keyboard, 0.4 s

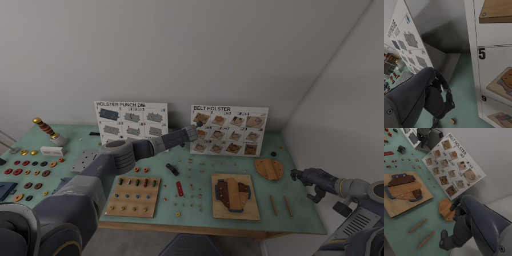R 425 575 199, 0 100 0, -37 0 93, 35, tips 15 13 111, 15 81 112, 6 43 74, -10 41 66, -21 39 60. L -81 700 497, 0 100 0, 74 0 -67, 3, tips 18 -33 106, 18 -59 108, 6 -44 65, -10 -42 58, -22 -41 52. Base. Head 3 48. Camera 768, 0 74 67, 100 0 0

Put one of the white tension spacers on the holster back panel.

L> d8 s8 e2 x3
